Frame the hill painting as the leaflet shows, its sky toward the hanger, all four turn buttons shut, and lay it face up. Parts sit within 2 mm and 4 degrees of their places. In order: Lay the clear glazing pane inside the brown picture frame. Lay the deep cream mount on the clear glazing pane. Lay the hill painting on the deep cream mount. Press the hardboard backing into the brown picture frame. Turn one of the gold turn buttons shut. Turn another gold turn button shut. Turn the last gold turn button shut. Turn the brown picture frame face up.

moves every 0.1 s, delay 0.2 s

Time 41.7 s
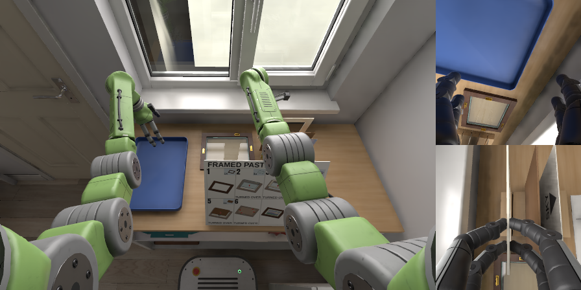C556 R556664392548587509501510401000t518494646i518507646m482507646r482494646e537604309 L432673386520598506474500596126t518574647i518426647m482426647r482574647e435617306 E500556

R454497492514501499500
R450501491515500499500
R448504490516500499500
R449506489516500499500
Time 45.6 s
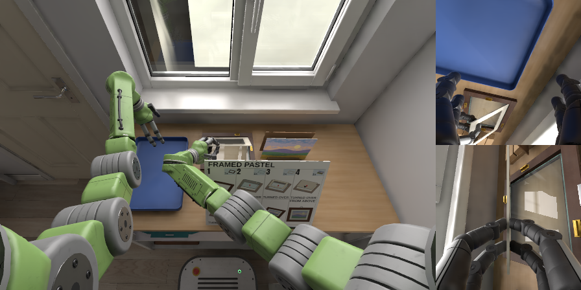C556 R494688375552554566502577436000t518494646i518507646m482507646r482494647e511625281 L432673386520598506474500596126t518574647i518426647m482426647r482574647e435617307 E500556

R501497501t500498499i500501499m500502499r500499499
R502497501t500494500i500506500m500505500r500494500
R502494498501499501500t500493501i500507500m500507500r500492500
R502492495501499502500t500495501i500505500m500505501r500494500
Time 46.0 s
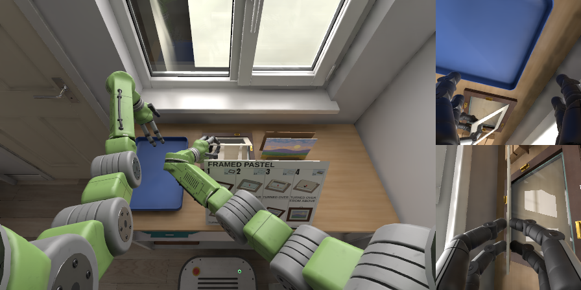C556 R495688376551554566502577436003t518491645i518510646m482510646r482491646e512625281 L432673386520598506474500596126t518574647i518426647m482426647r482574647e435617307 E500556

R502490491i500502500r500497500
R501490489501500501500
R501494489
R501499491
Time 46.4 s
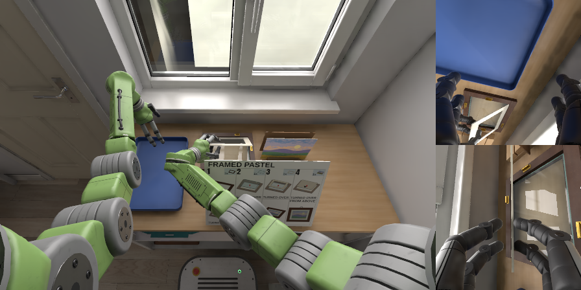C556 R495685374550555567501577437015t518485646i518515646m482516647r482484646e515627277 L432673386520598506474500596126t518574647i518426647m482426647r482574647e435617307 E500556

R500505491499500500500
R501512489498500500500
R501516489497500500500
R501516489496500500500
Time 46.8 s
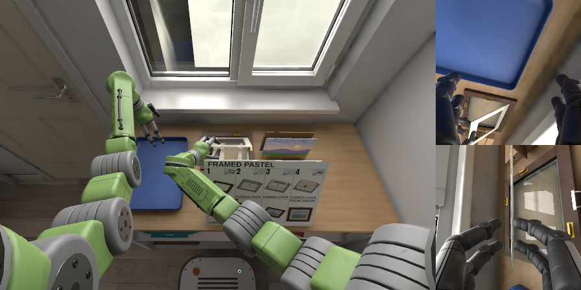C556 R495685371549555568501577437015t518485646i518515646m482516647r482484646e516628275 L432673387520598506474500596126t518574647i518426647m482426647r482574647e435617307 E500556

R501516490495501500500
R501517491495501500500
R501517493495501500500
R501515494495500499500
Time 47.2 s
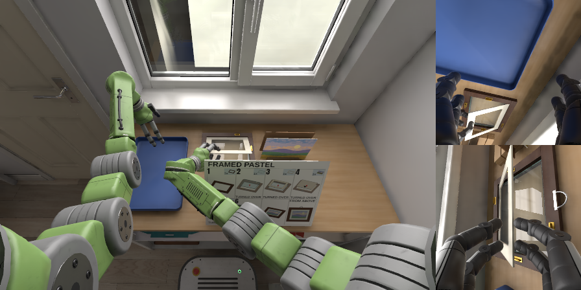C556 R495692367550558564501574433015t518485646i518515646m482516647r482484646e515629275 L432673386520598506474500596126t518574647i518426647m482426647r482574647e435617307 E500556

R501514495494500499500
R500511496494501500500
R501509497493501500500
R501508498492501499500
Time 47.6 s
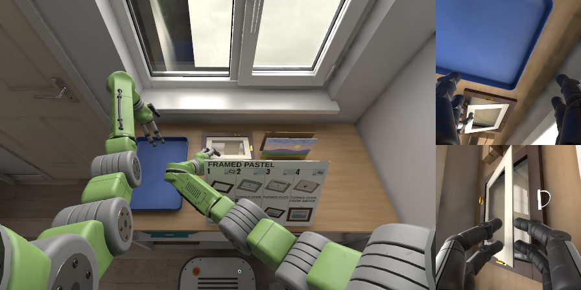C556 R495699364551562559501569427015t518485646i518515646m482516647r482484646e513628277 L432673386520598506474500596126t518574647i518426647m482426647r482574647e435617307 E500556

R501505499492501499500
R501502499493501500500
R501500496
R501499494
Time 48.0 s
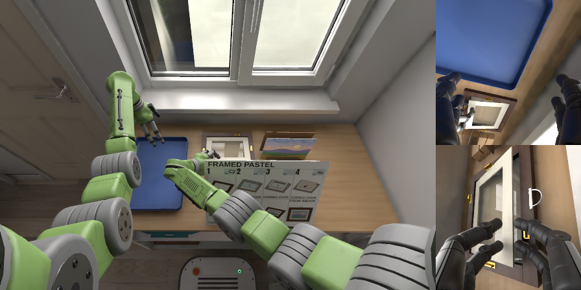C556 R495703363553568552500561420015t518485646i518515646m482516647r482484646e510625282 L432673386520598506474500596126t518574647i518426647m482426647r482574647e435617307 E500556

R501498491
R501495489
R501491486499499500500
R501487487e510507487
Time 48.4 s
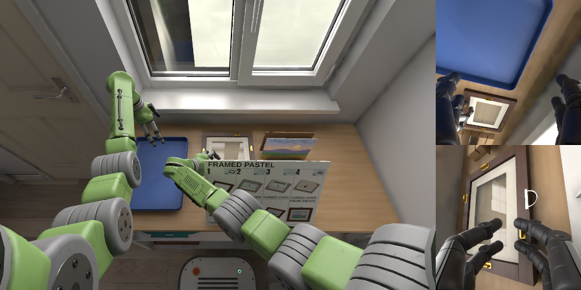C556 R495703361552570549500558418015t518485646i518515646m482516647r482484646e510625281 L432673386520598506474500596126t518574647i518426647m482426647r482574647e435617307 E500556

R501490491500500500500
hold
hold
hold
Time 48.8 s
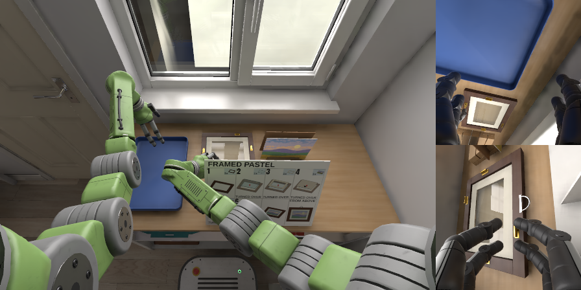C556 R494699357552570549501557418015t518485646i518515646m482516647r482484646e514627276 L432672387520598506474500596126t518574647i518426647m482426647r482574647e435616307 E500556

hold
hold
R502494502499500501500
R502487506497500501500
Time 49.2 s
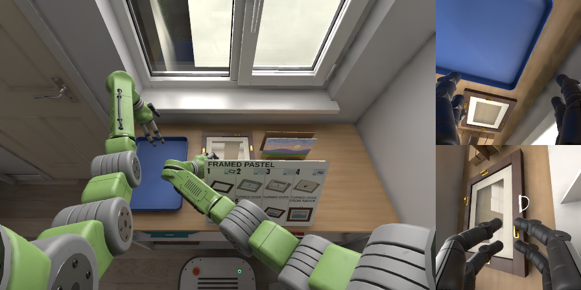C556 R494699357552570549500557418015t518485646i518515646m482516647r482484646e514627276 L432672386520598506474500596126t518574647i518426647m482426647r482574647e435617307 E500556

R502477512494500500500
R503470516491500500500
R509464519489500501500
R517462519488501501500
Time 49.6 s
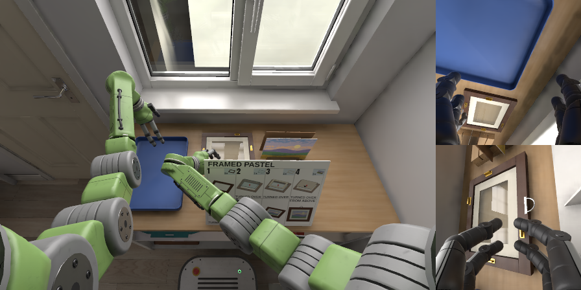C556 R495693361552573545500552415015t518485646i518515646m482516647r482484646e513624280 L432672387520598506474500596126t518574647i518426647m482426647r482574647e435617307 E500556

R528464515487501500500
R537469510487500500500
R545473506487500500500
R549475505488500500500
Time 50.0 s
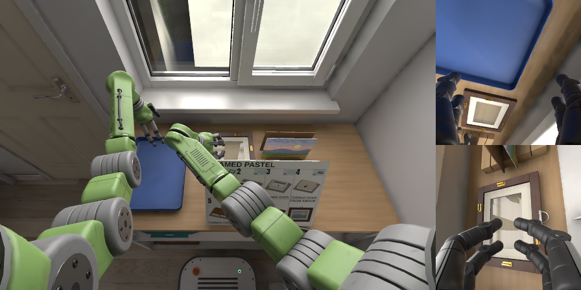C556 R503678367551580531500536407015t518485646i518515646m482516647r482484646e518617286 L432672386520598506474500596126t518574647i518426647m482426647r482574647e435617307 E500556

R550476504488501500500
R550477504488501500500
R550480504488501500500
R551483504490500500500
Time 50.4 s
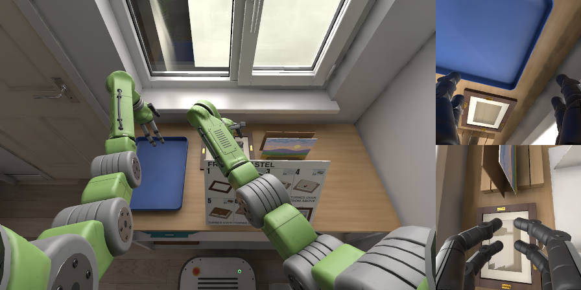C556 R520669369550585519499522402015t518485646i518515646m482516647r482484646e524615288 L432672386520598506474500596126t518574647i518426647m482426647r482574647e435617307 E500556

R553489503492500500500
R553494502495500500500
R548499501497501499500
R541501501498501499500
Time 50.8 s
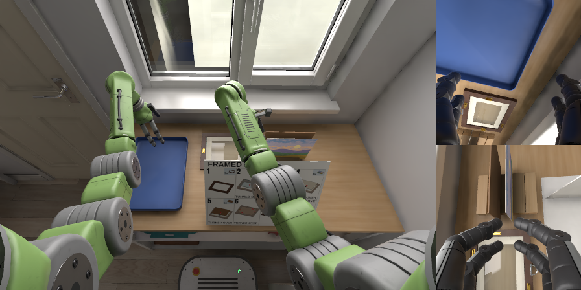C556 R544663371549587505499506400015t518485646i518515646m482516647r482484646e534611292 L432672386520598506474500596126t518574647i518426647m482426647r482574647e435617307 E500556

R530502501
R519501500
R509500499
R503499499500499500500
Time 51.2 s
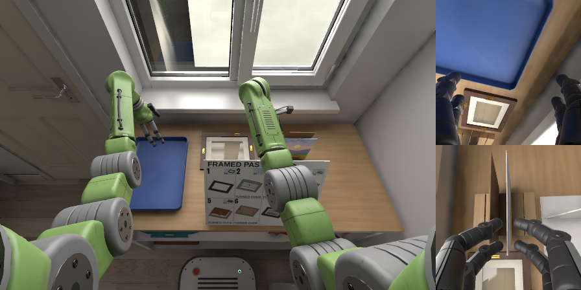C556 R558663371549587502498503400015t518485646i518515646m482516647r482484646e538612293 L432672386520598506474500596126t518574647i518426647m482426647r482574647e434617307 E500556

hold
R500499498500500500500
hold
hold
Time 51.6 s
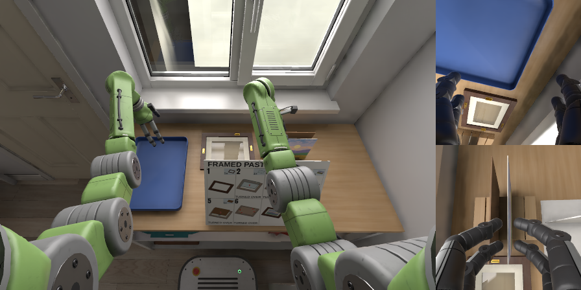C556 R560663371550587502499503400015t518485646i518515646m482516647r482484646e540613293 L432672386520598506474500596126t518574647i518426647m482426647r482574647e435617307 E500556

hold
hold
R500500499
hold
hold
R500499499
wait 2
R500502498503499500500
R499506497505497500500
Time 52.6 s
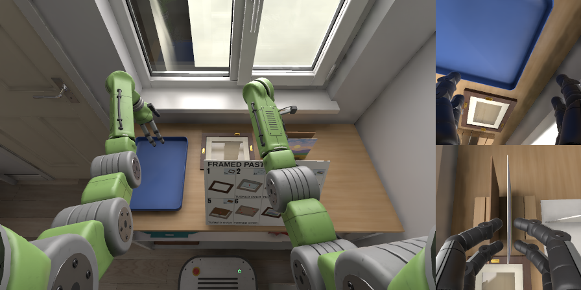C556 R560663371550587502499503400015t518485646i518515646m482516647r482484646e540613293 L432672386520598506474500596126t518574647i518426647m482426647r482574647e435617307 E500556

R499517496504497499500
R500526497503498499500
R500525498
R500518499
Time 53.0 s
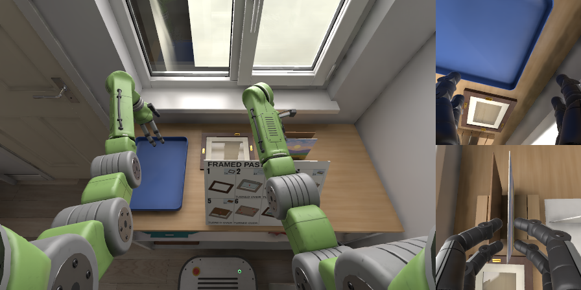C556 R559667371550586507502508400015t518485646i518515646m482516647r482484646e540616290 L432672386520598506474500596126t518574647i518426647m482426647r482574647e435617307 E500556

R500509499
hold
hold
Rt500502500i500498500m500497500r500502500
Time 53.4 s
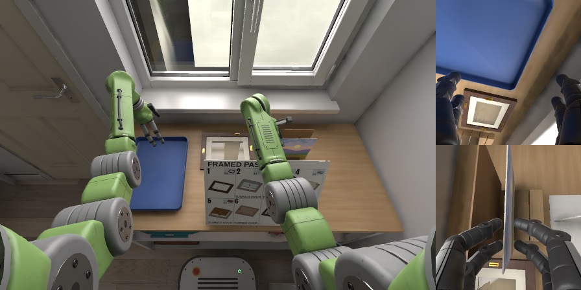C556 R559675371550586509502509400015t518485646i518515646m482516647r482484646e540619288 L432672386520598506474500596126t518574647i518426647m482426647r482574647e435617307 E500556

Rt500504500i500496500m500495500r500504500
Rt500504500m500495500
Rt500504500i500496500m500495500r500504500
Rt500504500i500496500m500495500r500504500
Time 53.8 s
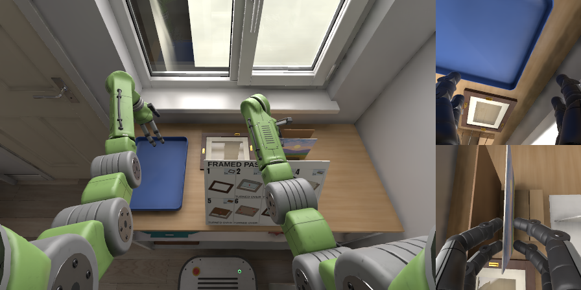C556 R559675371550586509502509400012t518487646i518514646m482514647r482486646e540619288 L432672386520598506474500596126t518574647i518426647m482426647r482574647e435617307 E500556

Rt500504500i500496500m500495499r500504500
Rt500504500i500496500m500495499r500504500
Rt500500501i500496500m500499500r500504500
Rt500499500i500496500r500505500
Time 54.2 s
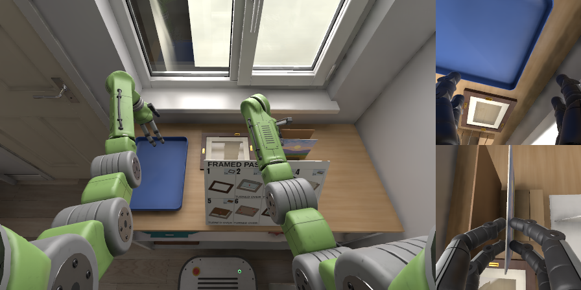C556 R559675371550586509502509400002t518491646i518509646m482508647r482491646e540619288 L432672386520598506474500596126t518574647i518426647m482426647r482574647e435617307 E500556

Rt500510495i500487494m500485493r500513494
Rt500520488i500475484m500472483r500526484
Rt500526484i500465475m500464474r500535474
Ri500467476m500465475r500534475
R501496499t500524486i500467477m500466477r500533477
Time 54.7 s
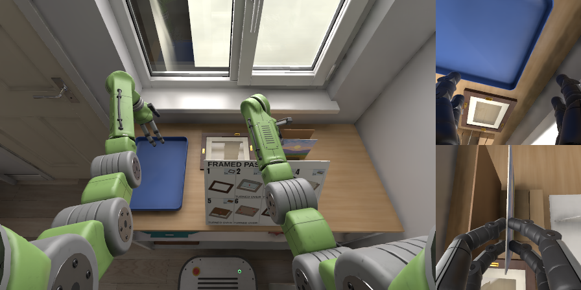C556 R559675371550586509502509400000t518493646i518506646m482506646r482494646e540619288 L432672386520598506474500596126t518574647i518426647m482426647r482574647e435617307 E500556

R500491499
R500483499
R498476498501500500500
R492472497502500500500
